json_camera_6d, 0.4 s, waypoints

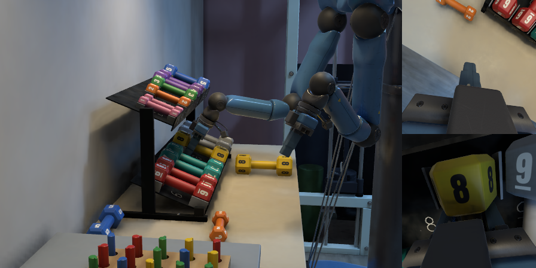R -45 65 2096, -49 84 24, 15 -19 97, 49. L 250 52 1579, -47 88 7, -23 -20 95, 0. Base. Camera 587, 0 -98 -21
{"right": {"position": [-0.045, 0.065, 2.096], "rotation": [-0.859, -0.511, 0.028, 0.146, -0.191, 0.971], "gripper": 0.049}, "left": {"position": [0.250, 0.052, 1.579], "rotation": [-0.853, -0.428, -0.299, -0.233, -0.200, 0.952], "gripper": 0.000}, "base": [0.000, 0.000, 0.000]}

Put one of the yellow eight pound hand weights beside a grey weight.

{"right": {"position": [-0.015, 0.026, 2.088], "rotation": [-0.863, -0.504, 0.025, 0.143, -0.197, 0.970], "gripper": 0.049}, "left": {"position": [0.220, 0.076, 1.564], "rotation": [-0.818, -0.353, -0.454, -0.415, -0.185, 0.891], "gripper": 0.036}, "base": [0.000, 0.000, 0.000]}
